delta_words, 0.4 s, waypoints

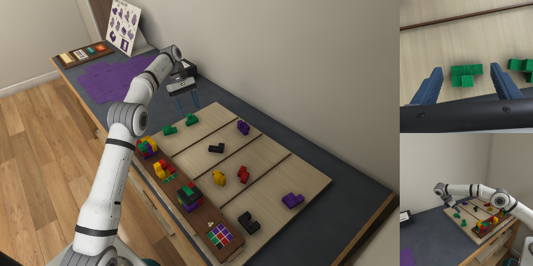R -85 631 819, 26 87 -42, -85 0 -53, 65. Camera 725, -4 69 73, 100 6 0

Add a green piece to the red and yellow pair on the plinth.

R right 1 down 57 away 1 ccw 1 tipright 1
